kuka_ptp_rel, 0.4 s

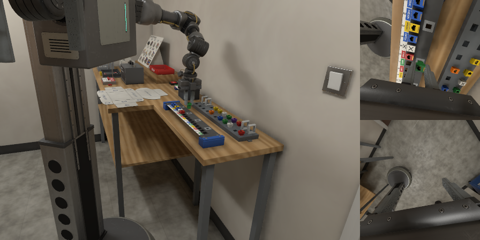R joints 4 131 -8 114 -68 36 116, 328 -560 447, 0 0 -100, 0 -100 0, 110. L joints 78 62 -113 129 -66 -25 97, 326 375 91, 0 0 -100, 82 58 0, 22. Torso joints 916. Base. Camera 558 -823 479, -21 91 -37, 97 24 3

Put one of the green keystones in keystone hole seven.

R: PTP_REL {A1 0.16, A2 -0.02, A3 -0.08, A4 0.08, A5 -0.04, A6 -0.02, A7 -0.01}
L: PTP_REL {A1 -3.60, A2 -5.07, A3 -0.49, A4 1.27, A5 0.20, A6 -4.63, A7 5.93}
L: GRIP(12.2)
